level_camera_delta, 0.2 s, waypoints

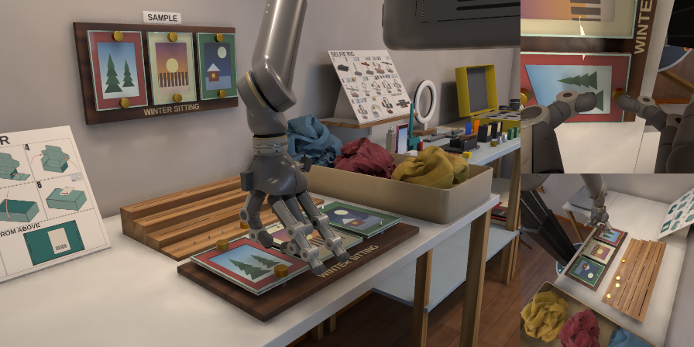R 20 328 728, 4 100 -4, 67 -5 -74, 26, tips 0 -26 158, 30 123 158, 0 23 160, -30 124 157. Camera 401, -1 25 97, 100 3 0

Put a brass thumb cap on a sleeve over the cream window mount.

R491497536501468499499t500500500i500502498m500500500r500500500
